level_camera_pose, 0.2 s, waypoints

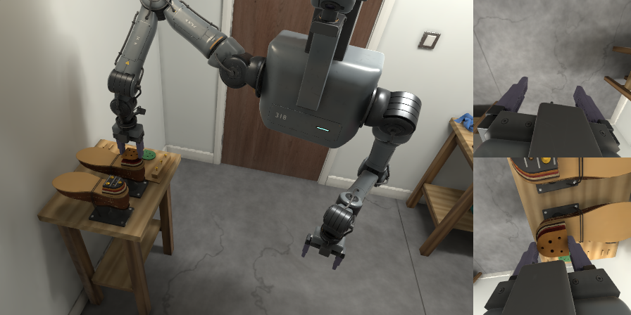R -316 811 928, 1 100 0, -98 1 18, 60. L 364 936 601, 0 100 0, -92 0 39, 94. Base. Camera 1014, 6 65 76, 100 -9 0
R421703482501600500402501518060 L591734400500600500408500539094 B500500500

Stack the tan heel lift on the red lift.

R421703482500600500402500518050
